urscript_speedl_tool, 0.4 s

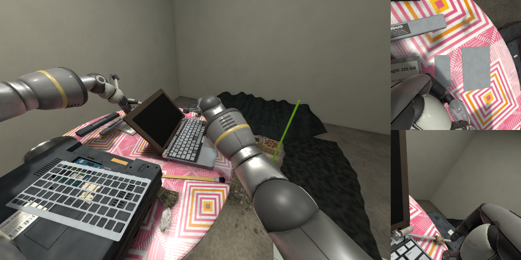R 18 318 541, -12 90 41, 4 -41 91, 7, tips 13 25 105, 13 53 106, 6 37 62, -8 34 55, -18 33 50. L -238 301 551, 92 31 23, 35 -92 -16, 7, tips 12 -25 104, 13 -51 105, 5 -38 52, -9 -36 47, -18 -35 43. Camera 384, 0 62 79, 100 0 0

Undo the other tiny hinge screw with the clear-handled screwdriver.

speedl(in_tool([-0.001, 0.000, 0.000, 0.00, 0.00, 0.00]), a=5) # right
rq_move(233) # right
set_thumb([0.000, 0.000, 0.000]) # right
set_index([0.000, 0.000, 0.000]) # right
set_middle([0.000, 0.000, 0.000]) # right
set_ring([0.000, 0.000, 0.000]) # right
set_little([0.000, 0.000, 0.000]) # right
speedl(in_tool([-0.008, -0.002, 0.017, -0.05, 0.02, -0.02]), a=5) # left
rq_move(255) # left
set_thumb([0.000, 0.000, 0.000]) # left
set_index([0.000, 0.000, 0.000]) # left
set_middle([0.000, 0.000, 0.000]) # left
set_ring([0.000, 0.000, 0.000]) # left
set_little([0.000, 0.000, 0.000]) # left
